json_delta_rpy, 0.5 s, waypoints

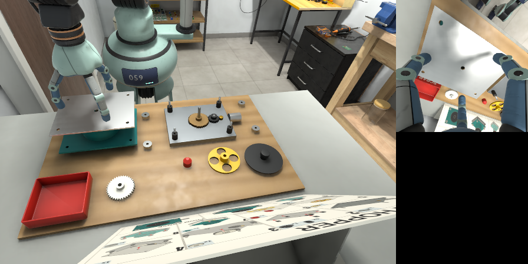R 444 -83 124, 1 0 -100, -6 100 0, 127, tips 0 -72 147, 62 36 147, -62 36 147. Base. Camera 915 94 470, -69 14 -71, 15 99 5

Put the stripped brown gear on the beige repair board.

{"arm": {"position": {"x": 1.9, "y": 80.6, "z": 0.0}, "rotation": {"roll": 0.3, "pitch": -0.2, "yaw": 0.3}, "grip": 0.65, "thumb": {"thumb_x": 0.0, "thumb_y": 12.1, "thumb_z": -0.5}, "index": {"index_x": -19.1, "index_y": -10.9, "index_z": -0.5}, "middle": {"middle_x": 18.0, "middle_y": -10.6, "middle_z": -0.6}}, "base": {"forward": -0.3, "left": -0.2, "turn_left": 0.0}}
